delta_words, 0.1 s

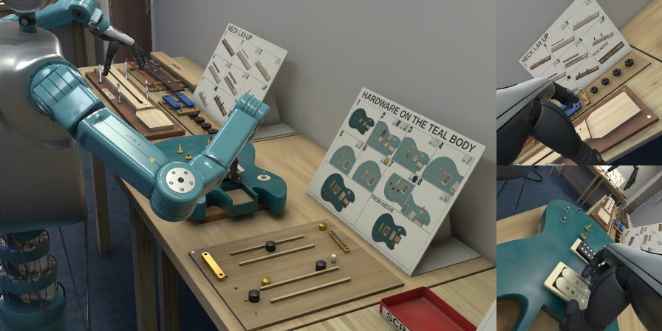R -49 688 1461, 0 100 1, -44 -1 90, 26, tips 16 18 107, 16 76 108, 6 43 68. L -365 564 1928, 0 100 0, -85 0 -53, 96, tips 15 12 123, 21 -106 124, 4 -106 125. Base. Camera 1612, 1 41 91, 100 -1 0

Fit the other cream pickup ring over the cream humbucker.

R down 7 close 3t500502499i500498499m500500500
